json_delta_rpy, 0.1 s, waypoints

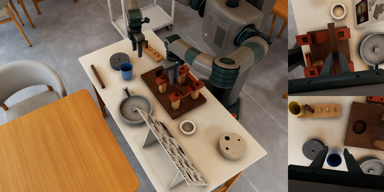R 528 -220 178, 0 0 -100, 0 100 0, 58. L 464 90 174, 0 13 -99, 100 1 0, 19. Base. Camera 1015 804 1258, -27 -53 -81, -87 49 -4

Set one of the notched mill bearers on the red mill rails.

{"right": {"position": {"x": 0.1, "y": 0.5, "z": 0.0}, "rotation": {"roll": 0.0, "pitch": 0.2, "yaw": 0.2}}, "left": {"position": {"x": 0.2, "y": -1.8, "z": -10.7}, "rotation": {"roll": -1.8, "pitch": -0.1, "yaw": 0.0}, "grip": 0.00}, "base": {"forward": 0.3, "left": -0.8, "turn_left": 0.0}}
